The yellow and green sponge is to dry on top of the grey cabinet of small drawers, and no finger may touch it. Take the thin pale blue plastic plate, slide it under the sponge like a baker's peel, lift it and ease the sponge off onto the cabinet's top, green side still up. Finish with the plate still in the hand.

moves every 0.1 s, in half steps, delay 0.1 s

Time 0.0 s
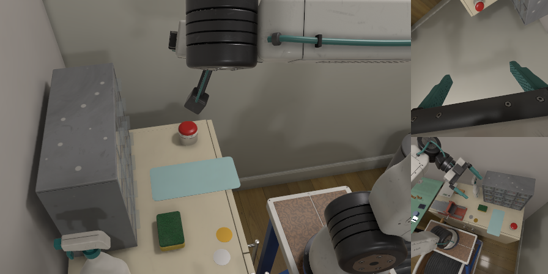C547 R502591382499564577401490508110

hold
R504504502497502501500
R509510505493506501500
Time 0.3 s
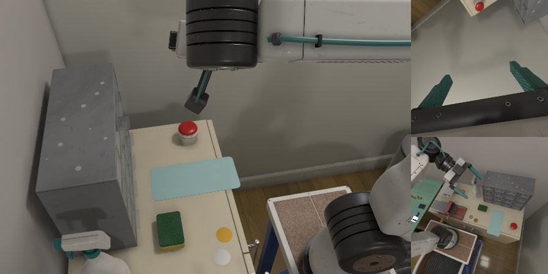C547 R502591382499564576401490508110

R515522510487512500500
R523534516479518501500
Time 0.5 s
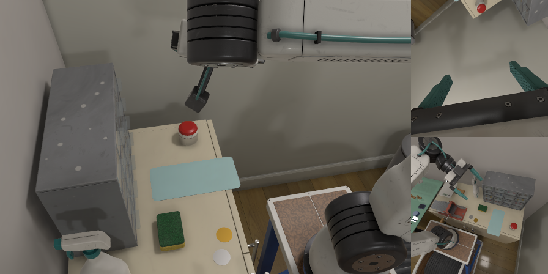C547 R504593382502567574401490511110

R530542520476522503500
R533544519474524502500
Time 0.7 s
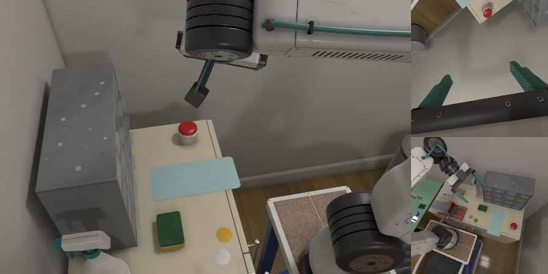C547 R507597385507573568402491520110

R531544518472526501500
R529546517472526501500
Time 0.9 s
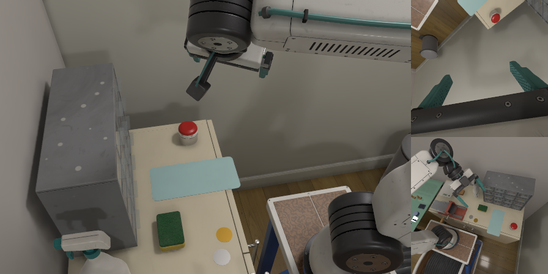C547 R510602387512580559405492530110

R529546517472526501500
R528548519472526501500
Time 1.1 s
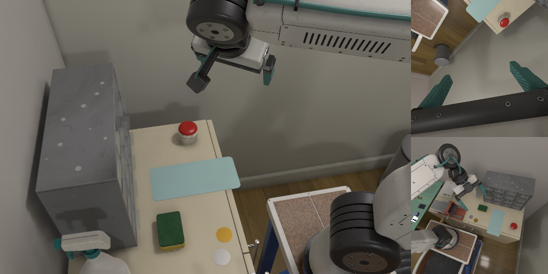C547 R513608389517586548408495540110

R527548518472524501500
R526548516471524503500
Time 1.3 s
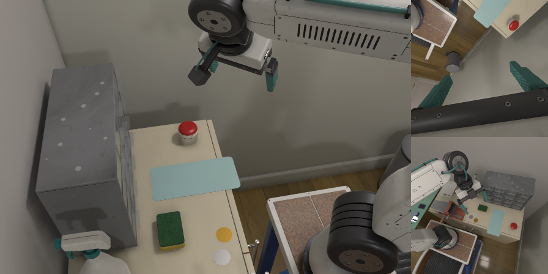C547 R517613391521591537413500549110

R525548517472526501500
R523548516472526501500
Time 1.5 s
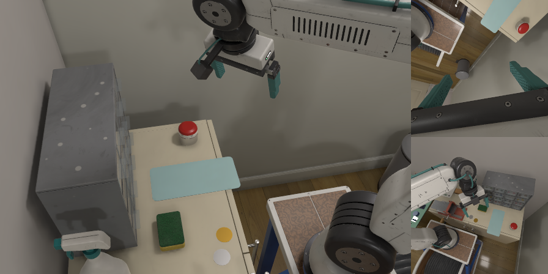C547 R519619393522594525418505557110

R521548516472524501500
R520548517472524501500
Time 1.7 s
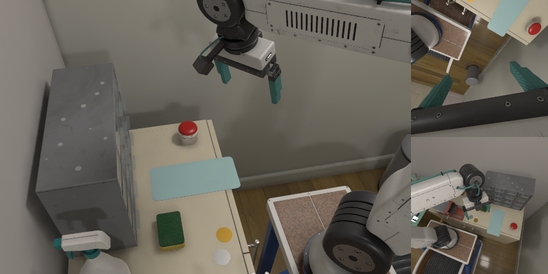C547 R522624394524596512424511564110

R519550516472526501500
R519550516472526501500
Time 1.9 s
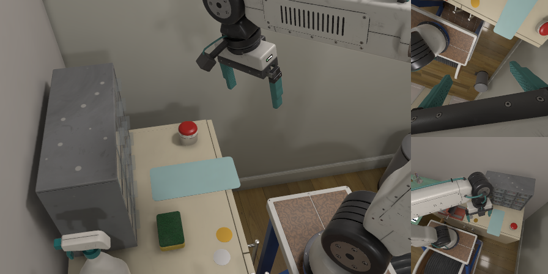C547 R524630396524597499430518569110

R519550516472524501500
R517550515474524502500
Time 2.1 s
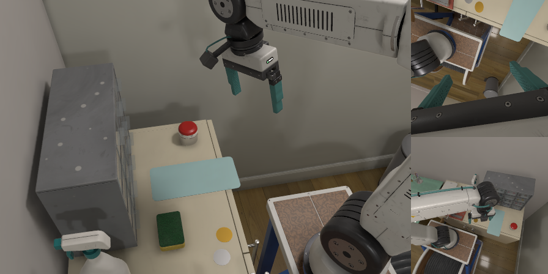C547 R526635398522596486437525574110

R515550515474526502500
R514550516472526501500
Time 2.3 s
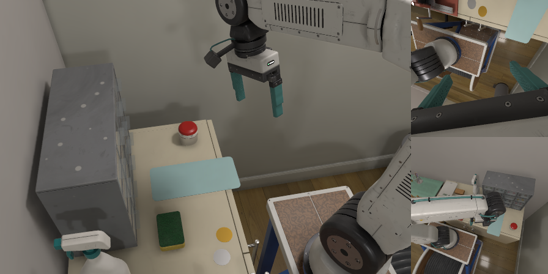C547 R528641400519595474444532577110

R513552518472524501500
R511552517472524501500
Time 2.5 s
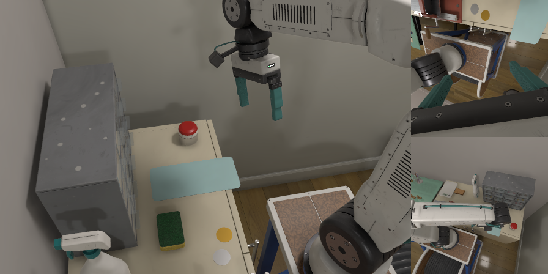C547 R529647402516591462452541578110

R510552516472524501500
R510552516474526502500
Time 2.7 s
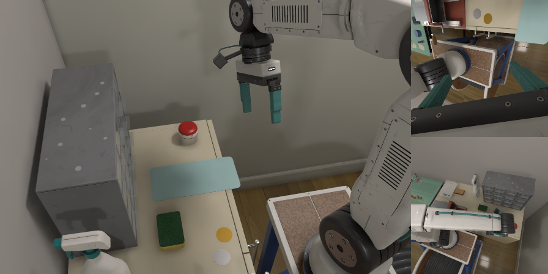C547 R531652404511586451459549577110

R510552516474526502500
R507554517472524501500
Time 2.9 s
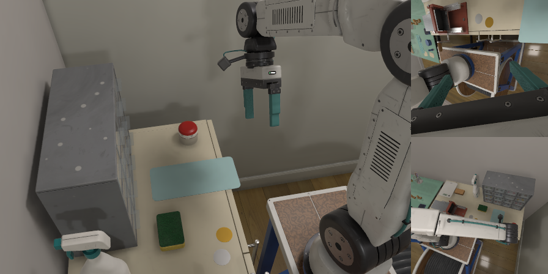C547 R532658405505581442466556575110

R506556519472524501500
R505554516472526501500
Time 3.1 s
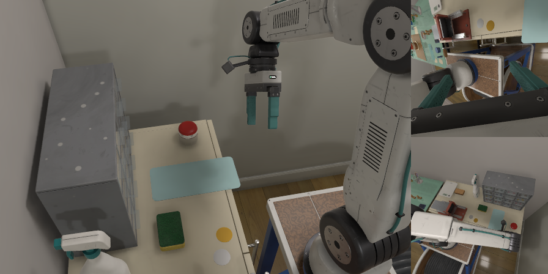C547 R532664407498574433473564571110

R504554518474526502500
R503556520474524502500
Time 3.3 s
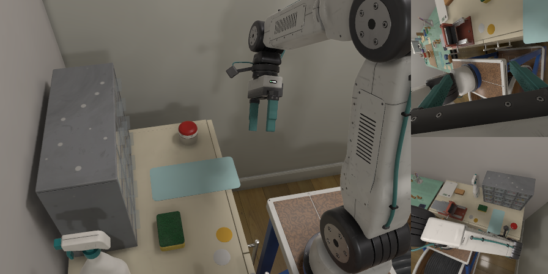C547 R533670409491566426479572567110

R503556520472524501500
R502556519472526501500
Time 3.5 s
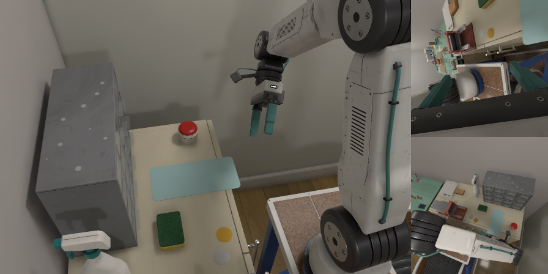C547 R533677412483558420484578560110

R500556518474526502500
R499558520474524502500
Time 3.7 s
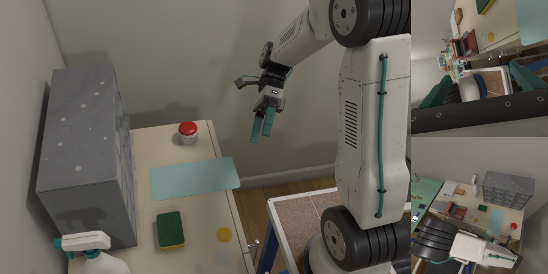C547 R533683414474549417490584553110

R500560522472524501500
R498560521471526503500
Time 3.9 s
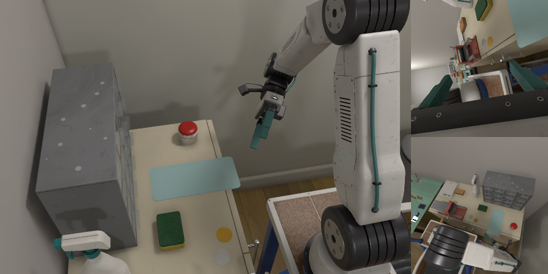C547 R533690416466540415493589544110

R498558521474526502500
R498560521474526502500
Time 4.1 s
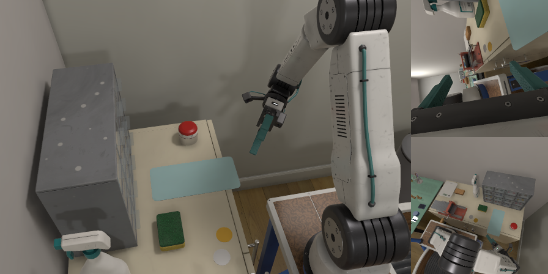C547 R533696418457530415496594535110

R495562522472526501500
R495562522472526501500
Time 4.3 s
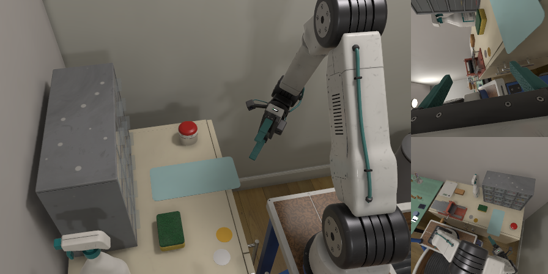C547 R533703421449521417499597525110

R495562522474524502500
R495560522474524502500
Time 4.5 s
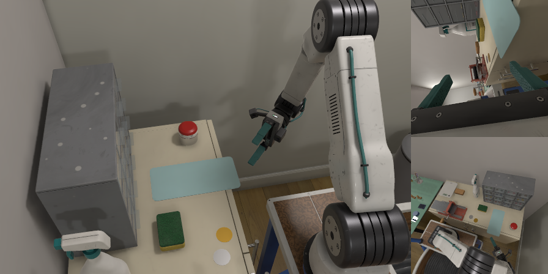C547 R532710424441511420500599514110

R495548518479520501500
R498532512487514500500
